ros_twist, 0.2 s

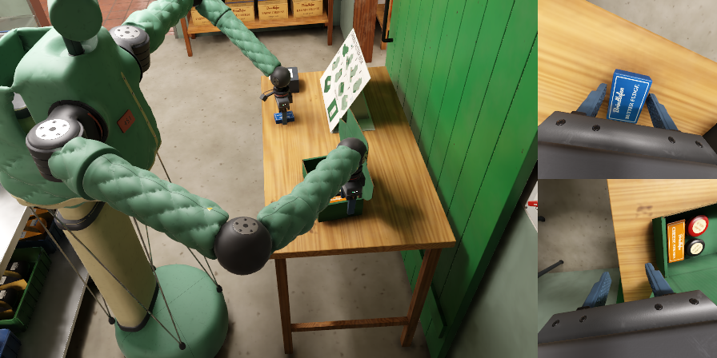R 797 -33 190, 0 0 -100, -29 96 0, 60. L 515 630 15, 0 0 -100, -29 96 0, 70. Base. Camera 749 -1007 1263, -14 70 -70, 99 13 -7

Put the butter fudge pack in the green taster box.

right_twist: {linear: {x: -0.003, y: -0.002, z: 0.003}, angular: {x: 0.00, y: 0.00, z: 0.00}}
right_gripper: {position: 0.060}
left_twist: {linear: {x: -0.005, y: -0.001, z: -0.001}, angular: {x: 0.00, y: 0.00, z: 0.00}}
left_gripper: {position: 0.070}
cmd_vel: {linear: {x: 0.000, y: 0.000}, angular: {z: 0.00}}
